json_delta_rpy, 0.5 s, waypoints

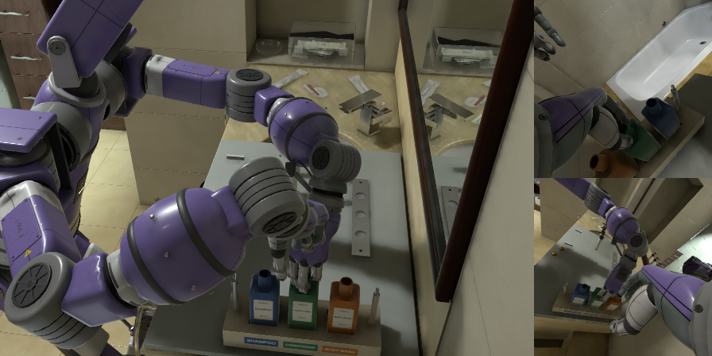R 520 -275 346, 0 0 -100, 34 94 0, 50, tips 15 14 124, 23 79 125, 7 79 126, -10 40 66. L 533 -161 180, 0 1 -100, 23 97 1, 16, tips 15 -28 125, 23 -57 126, 6 -59 125, -10 -43 56. Base. Camera 570 -843 921, -12 79 -60, 99 15 0

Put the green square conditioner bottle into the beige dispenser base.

{"right": {"position": {"x": -0.1, "y": 0.1, "z": 0.1}, "thumb": {"thumb_x": 0.0, "thumb_y": -0.7, "thumb_z": -0.8}, "index": {"index_x": 0.0, "index_y": 0.1, "index_z": 0.0}, "middle": {"middle_x": 0.0, "middle_y": 0.1, "middle_z": 0.0}, "ring": {"ring_x": -0.1, "ring_y": 0.4, "ring_z": -0.2}}, "left": {"position": {"x": 1.1, "y": -1.3, "z": -6.0}, "rotation": {"roll": 0.5, "pitch": 0.1, "yaw": 0.0}, "grip": 0.01, "thumb": {"thumb_x": 3.0, "thumb_y": -17.4, "thumb_z": -5.1}, "index": {"index_x": -2.8, "index_y": 13.7, "index_z": -5.7}, "middle": {"middle_x": 0.0, "middle_y": 3.1, "middle_z": -1.2}, "ring": {"ring_x": 0.0, "ring_y": 0.6, "ring_z": 0.4}}}
